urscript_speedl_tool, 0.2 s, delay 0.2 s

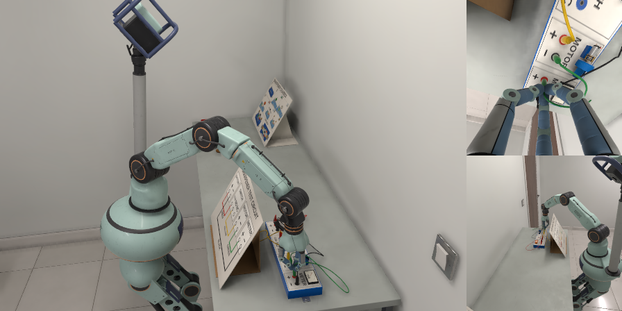R 160 973 1045, 4 100 -1, 100 -4 1, 0, tips 0 -8 146, 7 4 146, -6 3 147. Base. Camera 1054, -2 47 88, 100 4 0

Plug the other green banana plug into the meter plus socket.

speedl(in_tool([0.000, -0.001, 0.012, 0.00, 0.00, 0.00]), a=5)
rq_move(255)
set_thumb([0.000, 0.000, 0.000])
set_index([0.000, 0.000, 0.000])
set_middle([0.000, 0.000, 0.000])
set_base([0.000, 0.000, 0.00])
